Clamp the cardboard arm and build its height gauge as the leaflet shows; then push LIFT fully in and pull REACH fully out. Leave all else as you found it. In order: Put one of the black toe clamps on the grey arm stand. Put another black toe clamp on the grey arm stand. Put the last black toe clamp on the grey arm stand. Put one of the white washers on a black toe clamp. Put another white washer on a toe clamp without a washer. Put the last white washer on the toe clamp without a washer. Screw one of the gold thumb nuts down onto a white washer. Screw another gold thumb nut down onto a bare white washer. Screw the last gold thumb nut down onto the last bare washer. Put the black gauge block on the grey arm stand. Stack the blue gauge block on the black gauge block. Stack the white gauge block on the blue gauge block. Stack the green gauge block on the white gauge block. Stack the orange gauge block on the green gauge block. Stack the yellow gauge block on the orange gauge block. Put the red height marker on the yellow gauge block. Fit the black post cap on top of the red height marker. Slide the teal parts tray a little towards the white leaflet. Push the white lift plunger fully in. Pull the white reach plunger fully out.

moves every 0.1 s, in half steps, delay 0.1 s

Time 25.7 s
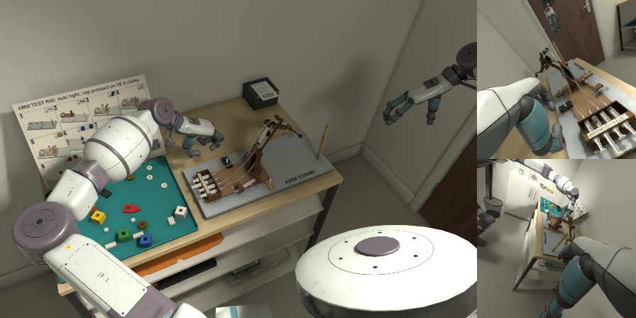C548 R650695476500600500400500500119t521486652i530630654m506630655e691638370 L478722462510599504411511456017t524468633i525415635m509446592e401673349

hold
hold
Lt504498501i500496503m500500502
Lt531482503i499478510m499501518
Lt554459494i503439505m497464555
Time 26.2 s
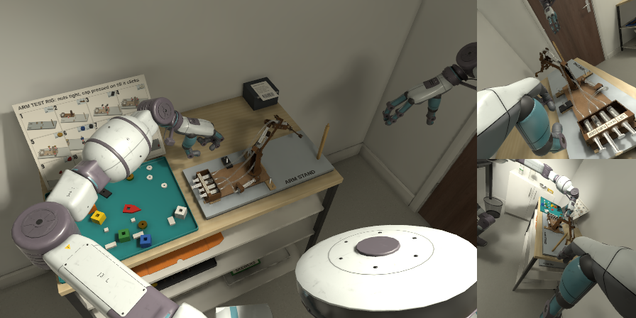C548 R650695476500600500400500500119t521486652i530630654m506630655e691638370 L478722462510599504411511456017t527467634i525413637m509446594e401673349

Lt556438477i505421486m497400553
Lt529429461i509439479m499375517
Lt495439461i510471483m501405483
Lt485464475i508490491
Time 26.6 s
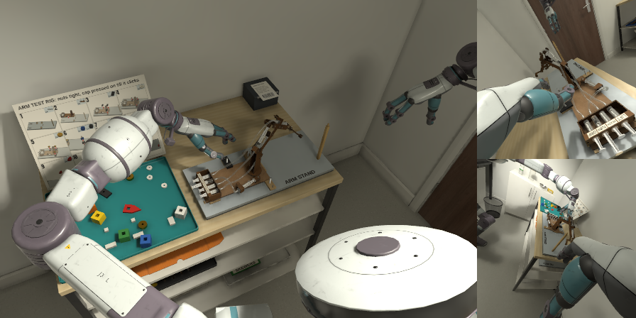C548 R650695476500600500400500500119t521486652i530630654m506630655e691638370 L478722462510599504411511456042t591398608i531332628m506339647e401673349

Lt492488490i503501501m500491493
Lt497508507i493526521m499526516
Lt492527516i488568534m499584518
Lt478544516i491599526m501619479
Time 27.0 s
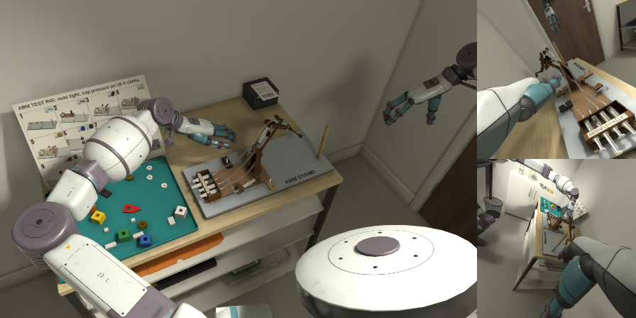C548 R650695476500600500400500500119t521486652i530630654m506630655e691638371 L478722462510599504411511456021t576379597i532341637m506333644e401673349

Lt463554503i497589507m503595445
Lt464546493i501550496m502544445
Lt476528493i501516496
Lt487512494i500502499m501501491
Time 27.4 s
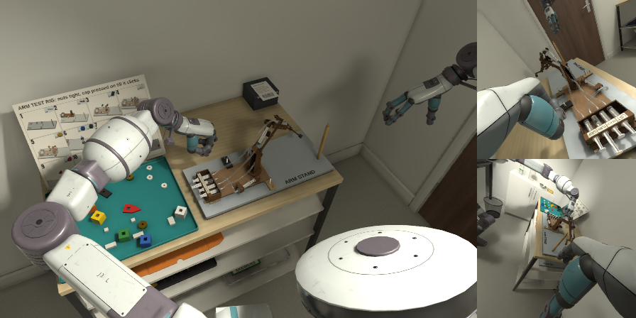C548 R650695476500600500400500500119t521486652i530630654m506630655e691638370 L478722461510599504411511457000t541438607i526439654m508445598e401673349

Lt495502497
L486502497500498500500t497502498i500502500
L463504491501494498500
L435506484501490498500e473502454
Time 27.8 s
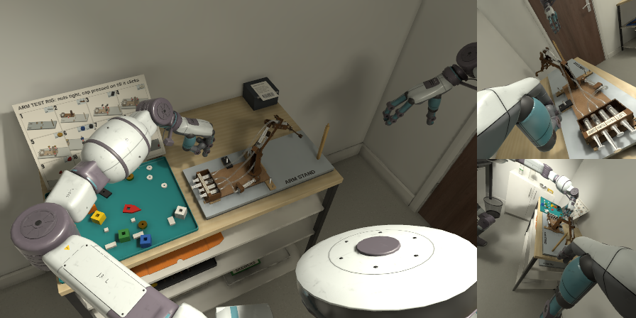C548 R650695476500600500400500500119t521486652i530630654m506630655e691638370 L476722461510599504411511455000t530444601i526439654m509446593e401673349

L412510477501488498500i500502499e468500446
L402510475501486498500i500501500e467504439
L400510474501486498500i500501500e468508435
L400506476503486499500e472504441
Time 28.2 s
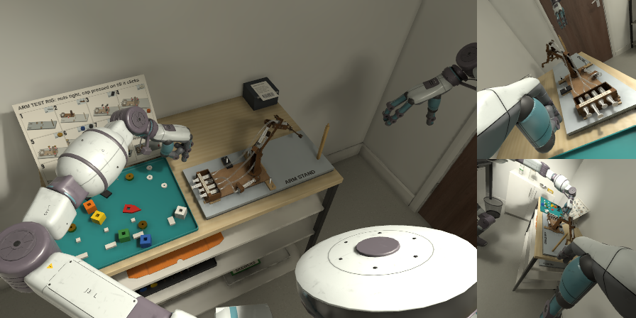C548 R650695475500600500400500500119t521486652i530630654m506630655e691639371 L457724456511599506416512447000t529445600i526440654m509446593e394674337

L400510476502486501500e475504440
L400508476500484500500i500501500e478504443
L401506477501484498500e481502447
L400508474501486498500e484504450
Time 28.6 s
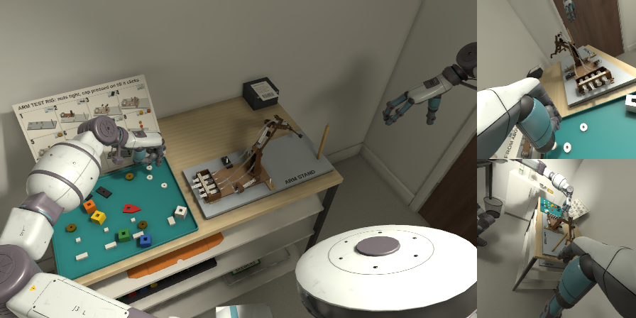C548 R650695476500600500400500500119t521486652i530630654m506630655e691638370 L435726451511599508423514438000t529446600i526440654m509446593e389675324

L400508474502486501500e486504451
L400510474502486501500e487502458
L402510475501486498500e490504457
L401508477501484498500e491506464
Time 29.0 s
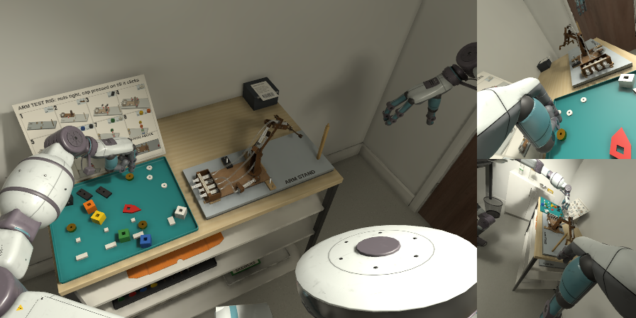C548 R650695475500600500400500500119t521486652i530630654m506630655e691638370 L413728446511599511430516431000t529445600i526440654m509446593e386676314

L400510476502484501500e492502466
L404512476502486501500e494502467
L408510477502486501500e495500476
L416512478502488501500
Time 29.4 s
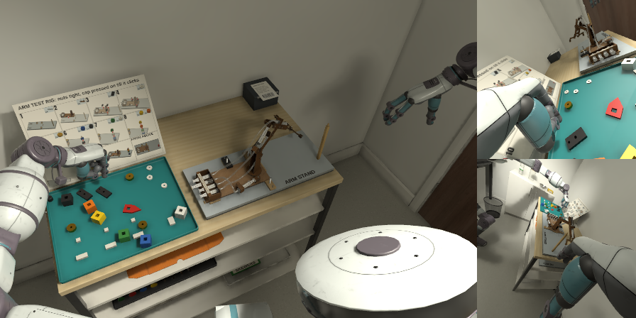C548 R650695475500600500400500500119t521486652i530630654m506630655e691638370 L391730440511599514438517423000t529445600i526440654m509446593e384676306

L423512481502488501500
L437512485500490500500
L447510487500492500500
L457510489500494500500
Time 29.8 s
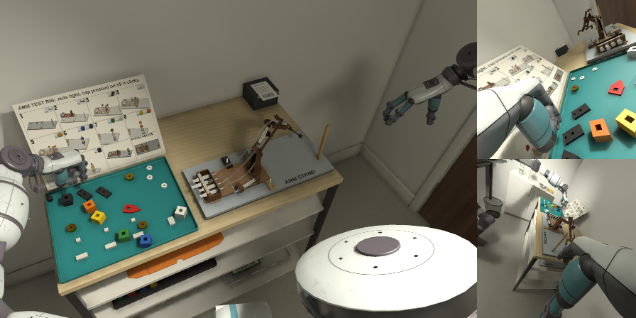C548 R650695475500600500400500500119t521486652i530630654m506630655e691638370 L376732437510598515445518419000t529445600i526440654m509446593e383677302

L466508493502494501500
L476506495
L483506495
L488504497499498502500
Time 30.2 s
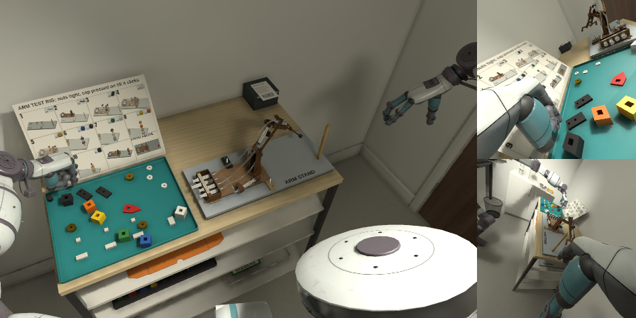C548 R650695476500600500400500500119t521486652i530630654m506630655e691638370 L369734435510598516448519417000t529445600i526440654m509446593e383678302

hold
L498500499
hold
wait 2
L500516500
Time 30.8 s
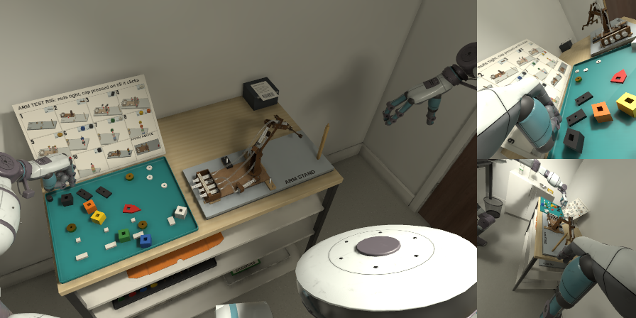C548 R650695476500600500400500500119t521486652i530630654m506630655e691638370 L367735435509598516448518417000t529445600i526440654m509446593e383678301

L497530501
L497530501501500498500
L498522499
L500516500
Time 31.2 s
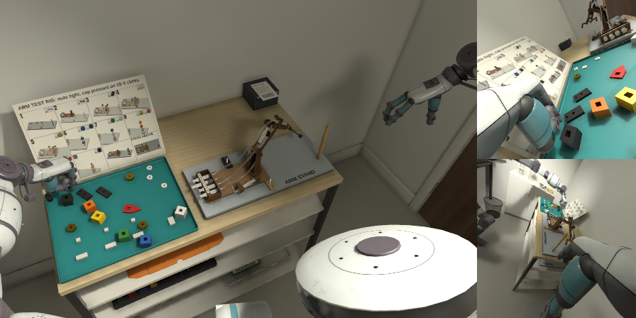C548 R650695476500600500400500500119t521486652i530630654m506630655e691638370 L367739435509598516448519417000t529445600i526440654m509446593e383679302

L502512501
L503508497
L506504496
L509500495
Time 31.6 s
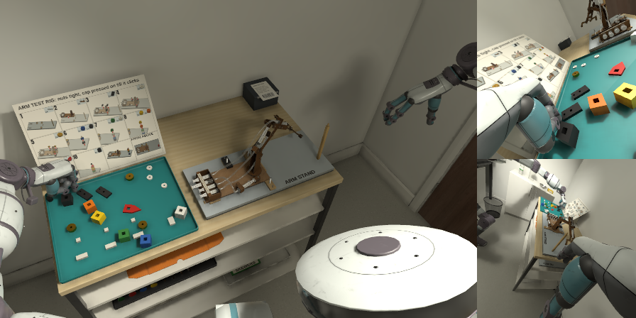C548 R650695476500600500400500500119t521486652i530630654m506630655e691638370 L367742435510598516448519417000t529445600i526440654m509446593e383680302

L511500494
L509500493
L507498494
L503492499
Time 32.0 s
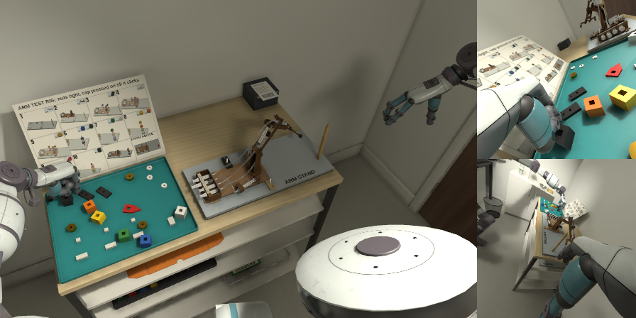C548 R650695476500600500400500500119t521486652i530630654m506630655e691638370 L369742433509598516448519416000t529445600i526440654m509446593e383680300

L499484502
L499476502
L500470500e499486497
L501464498
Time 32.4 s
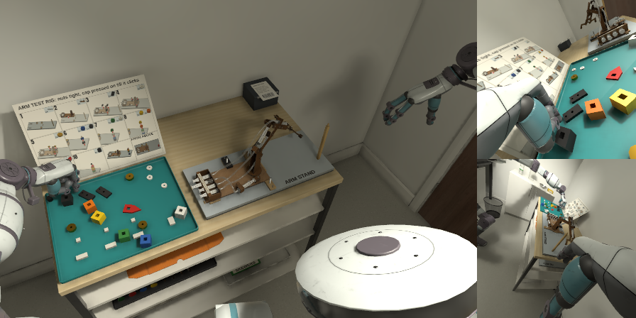C548 R650695476500600500400500500119t521486652i530630654m506630655e691638370 L370739433509598516448519417000t529445600i526440654m509446593e383679299

L503458499
L503462499
L500468500
L500482500
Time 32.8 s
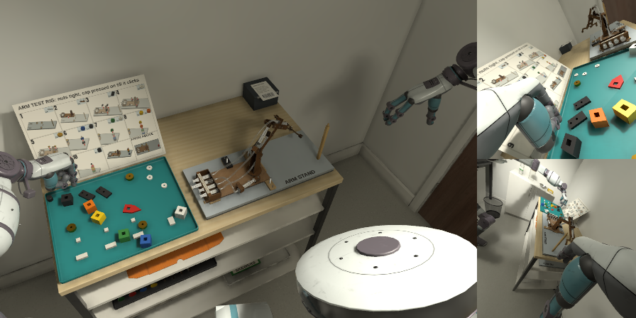C548 R650695475500600500400500500119t521486652i530630654m506630655e691638370 L370731433509598516448519417000t529445600i526440654m509446593e383677298

L500494500
hold
hold
Lt500500502i499497501
Lt499501518i497480504
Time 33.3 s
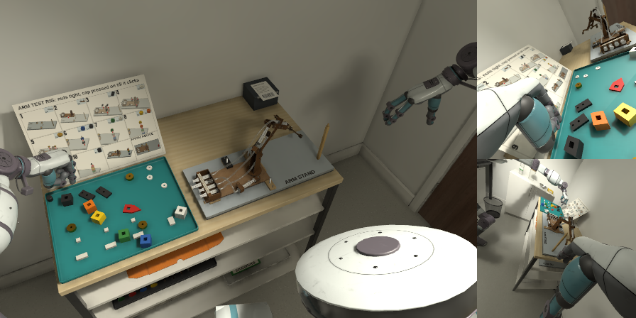C548 R650695476500600500400500500119t521486652i530630654m506630655e691638371 L370728433509598516448519417000t529445600i526440654m509446593e383676298

Lt496521545i496458505
Lt492555550i496447501
Lt494561533i498450496
Lt497546510i500467494
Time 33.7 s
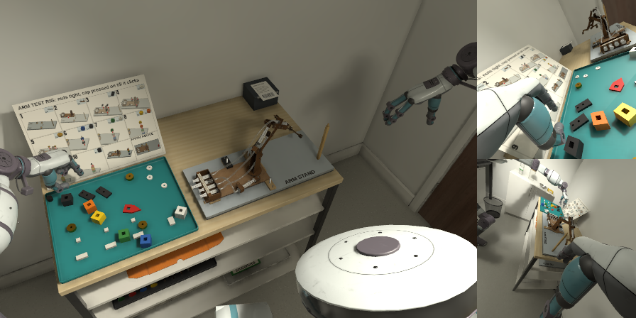C548 R650695476500600500400500500119t521486652i530630654m506630655e691638370 L370728433510598516448519417038t523478651i521394658m509446593e383676298

Lt499523498
hold
hold
L523510497491494505500t500495501i500503501
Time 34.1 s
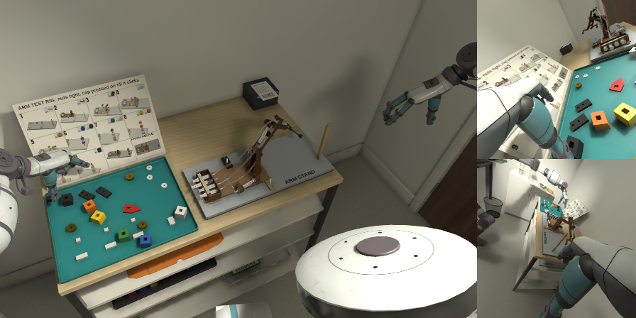C548 R650695476500600500400500500119t521486652i530630654m506630655e691638370 L370728433510598516448519417084t521513652i522371653m509446593e383676298

L545522495485490509500t500490501i500507502
L545528495485490509500t500489501i500510502
L530532495486492507500t500490500i500510501
L518530499489494506500t500490500i500510500
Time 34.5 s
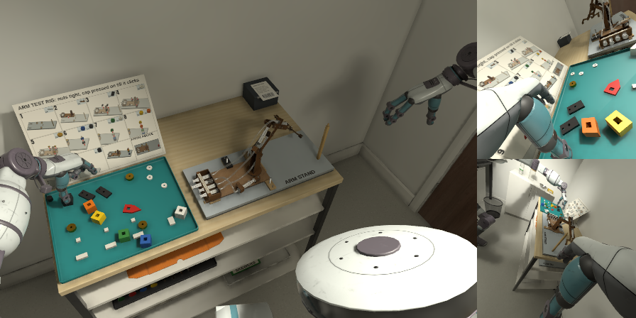C548 R650695475500600500400500500119t521486652i530630654m506630655e691638371 L378733431503600507453508412069t522502653i522380655m509446593e382676297

L508524501491494505500t500489500i500510500
L502516501495496502500t500490499i500510500
L500508500t500490494i499510496
Lt501489487i500510491
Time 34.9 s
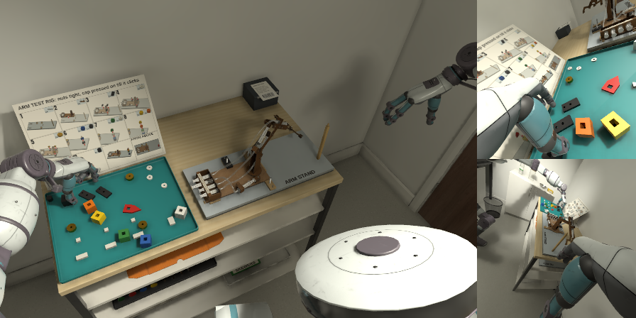C548 R650695476500600500400500500119t521486652i530630654m506630655e691638371 L379738431500600502456502410050t522489653i522392655m509446593e383676298

L500500500t502490483i501509486
Lt502494487i503509484
Lt501494492i503509489
Lt500492496i501504494
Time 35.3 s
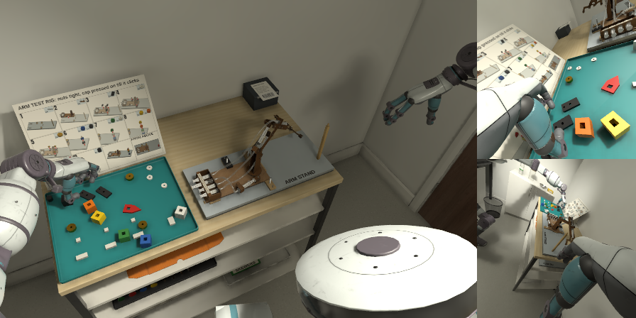C548 R650695476500600500400500500119t521486652i530630654m506630655e691638370 L379738431501600502456502410031t524477636i524407638m509446593e383677298

Lt500495498i501504499
Lt500499499i500504500
hold
Lt500499500i500502500
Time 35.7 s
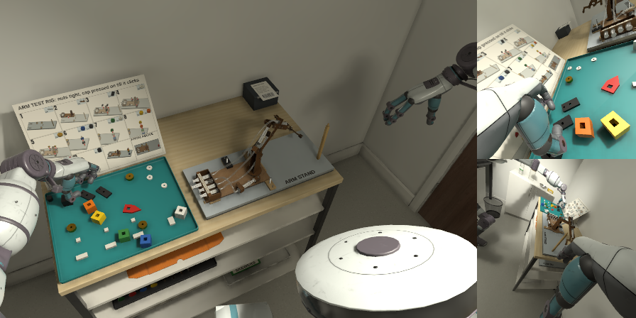C548 R650695476500600500400500500119t521486652i530630654m506630655e691638370 L379738431501600502456502410023t524472633i525412635m509446593e383677298

L501512498i500501500
L499528497t500500501
L498536499497500501500t500499500i500499500
L498532499i500499500
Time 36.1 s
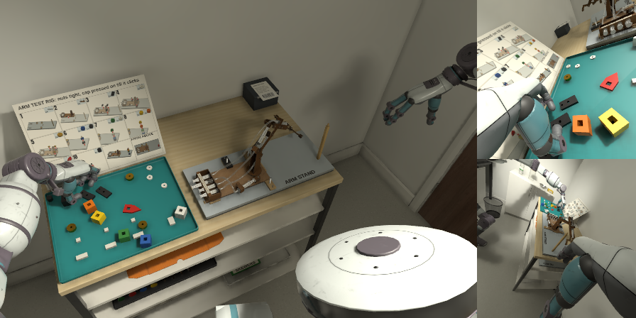C548 R650695475500600500400500500119t521486652i530630654m506630655e691638370 L379742431500600501456501410021t524471634i525414635m509446593e383677298

L500524500
L500516500
L500508500
L500504500
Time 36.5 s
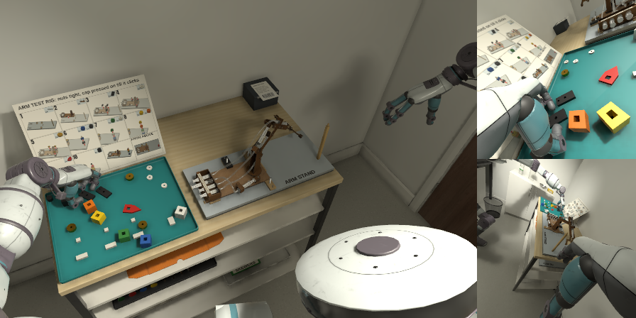C548 R650695476500600500400500500119t521486652i530630654m506630655e691638371 L379747431500600501456501410021t524470633i525413635m509446593e383678299

Lt500499500i500501500
Lt500496500i500504500
Lt500495500i500505500
Li501505500
Li501505500
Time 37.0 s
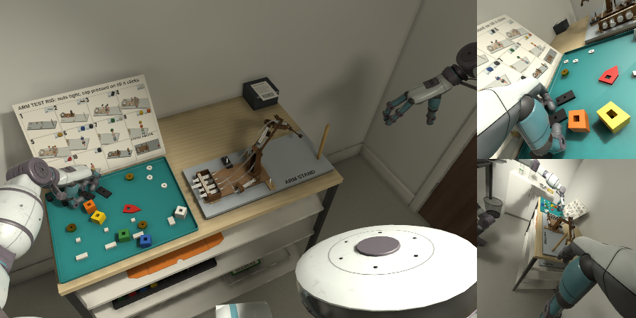C548 R650695476500600500400500500119t521486652i530630654m506630655e691638370 L379747431500600501456501410016t524467633i525416635m509446593e383678299

Li501505500
Lt500499500i500505500
Lt500497500i500505500
Li500505500
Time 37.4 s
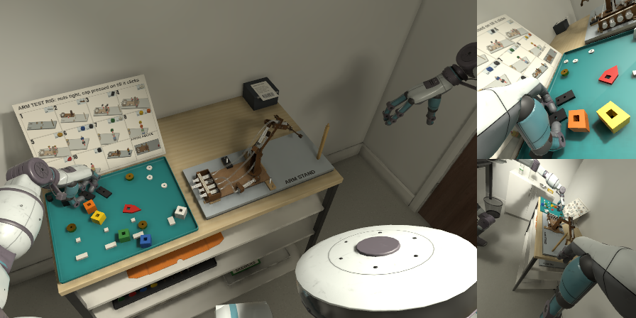C548 R650695476500600500400500500119t521486652i530630654m506630655e691638371 L379747431500600501456501410011t524465633i526422635m509446593e383678299

Lt500500499i500501500
Lt501495497i501505497m500500498
Lt501489495i502510494m500501496
Lt501487495i502512494
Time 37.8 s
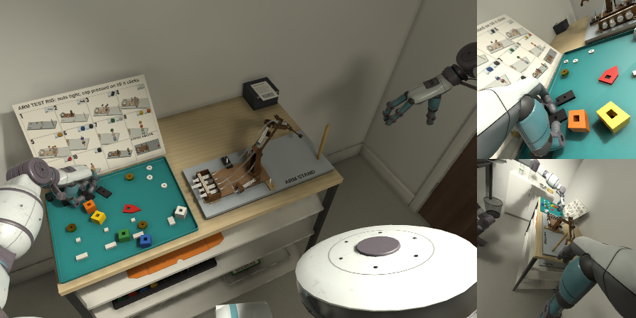C548 R650695476500600500400500500119t521486652i530630654m506630655e691638370 L379747431500600501456501410008t524464632i527424635m509446592e383678299

Lm500500496
Lt501486495i502513494m500500496
L500496500m500500496
L500490500m500500496
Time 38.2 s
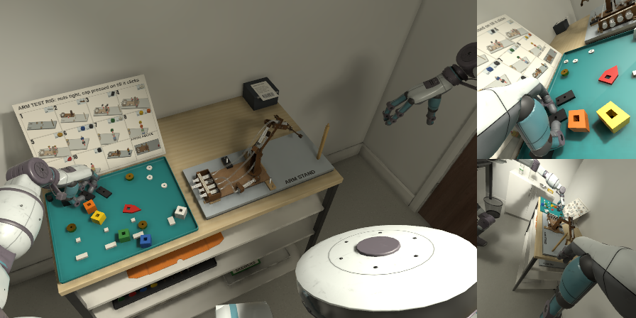C548 R650695476500600500400500500119t521486652i530630654m506630655e691638370 L379747431500600501456501410007t524463633i526424635m509446586e383678299

L500484500
L500482500i503514493m500500496
L500478500
L500476500m500499497
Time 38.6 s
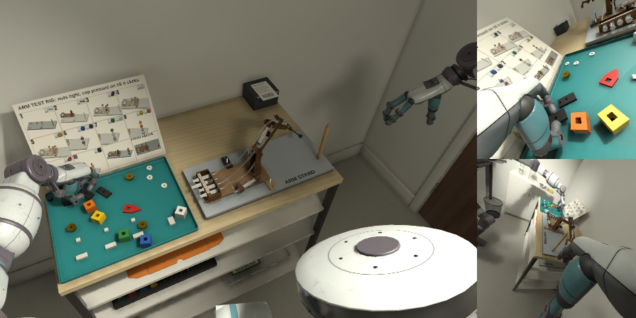C548 R650695476500600500400500500119t521486652i530630654m506630655e691638371 L379744431500600501456501410007t524463633i527424635m509446582e383678299

L500476500
L500478500
L500484500m500499498
hold
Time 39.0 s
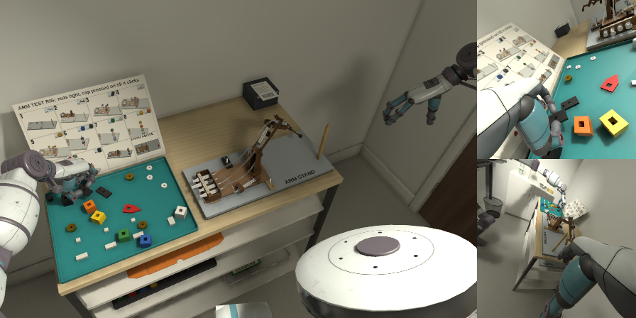C548 R650695476500600500400500500119t521486652i530630654m506630655e691638370 L379739431500600501456501410008t524463633i527425636m509445580e383677298

hold
hold
L527498509500502500500e500490506
L557494519500506500500
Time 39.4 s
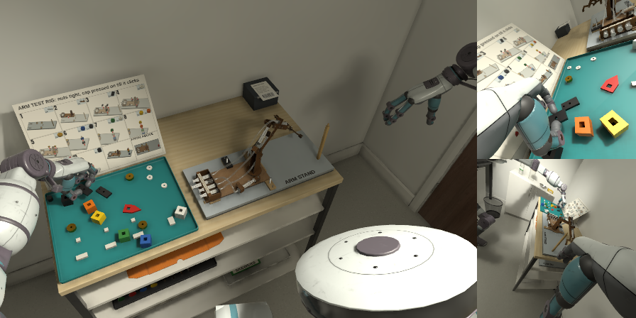C548 R650695476500600500400500500119t521486652i530630654m506630655e691638370 L379738431500600501456501410008t524463633i527425636m509444578e383677298

L583488530500510500500
L597490532498514499500
L605488535499514497500
L603488534501512498500
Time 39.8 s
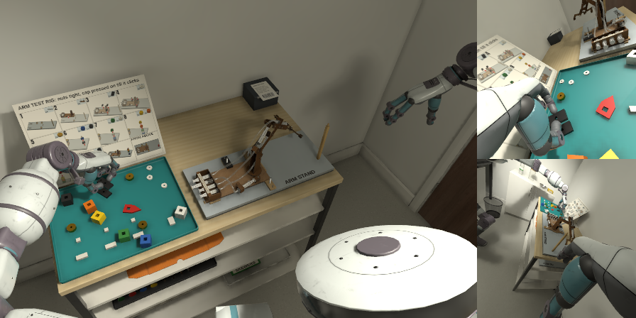C548 R650695476500600500400500500119t521486652i530630654m506630655e691638370 L398736437500600500449500414008t524463633i527425636m509444578e383676303

L603488534500512500500e510494545
L603488534500514500500e512492550
L603488534501514498500e514494555
L603490534499514497500e516498556
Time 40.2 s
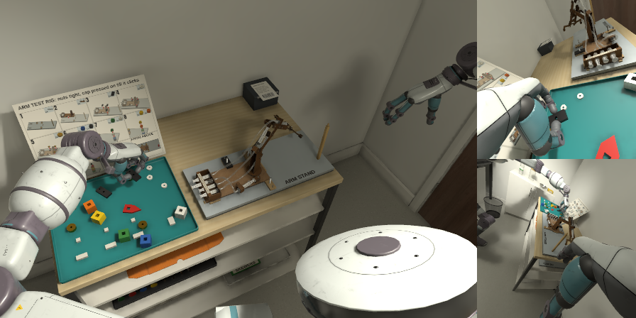C548 R650695475500600500400500500119t521486652i530630654m506630655e691638371 L421733445500600500440500420008t524463633i527425636m509444578e385675313

L603488534499512497500e519496560
L603490534500512500500e522496563
L603488534500514500500e524496562
L603488534501514498500e528496568
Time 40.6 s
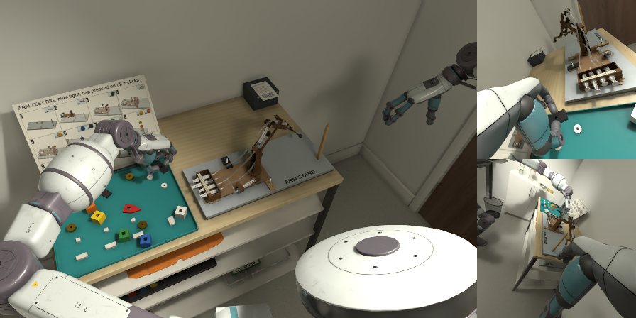C548 R650695476500600500400500500119t521486652i530630654m506630655e691638371 L444731452501600499433500426008t524463633i527425636m509444578e389674326

L602488536501512498500t503486494e531494567
L603492534500512500500e535496568
L605490535500514500500e537496567
L603492534501514498500e541498569
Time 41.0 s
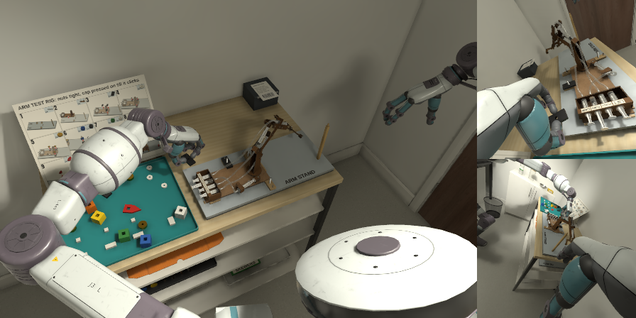C548 R650695476500600500400500500119t521486652i530630654m506630655e691638370 L466729460501600499426500433008t525463633i527425636m509444578e396673341

L603492534501512498500e546496571
L603490534500512500500e551494571
L603492534500512500500e552496567
L599496532501512498500e555498566
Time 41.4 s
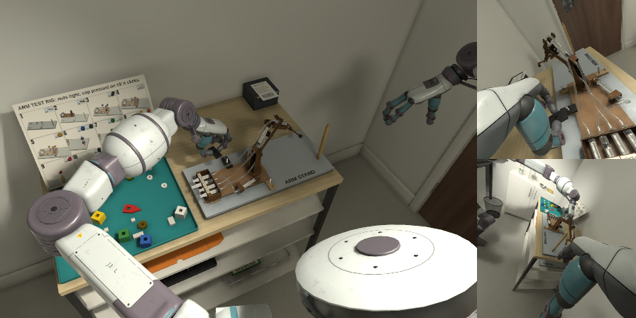C548 R650695476500600500400500500119t521486652i530630654m506630655e691638370 L489727467501600498419499441008t525463633i527425636m509444578e406672356

L589496530501512498500
L578498526500510500500
L563500520500508500500
L550500516500506500500e535498532
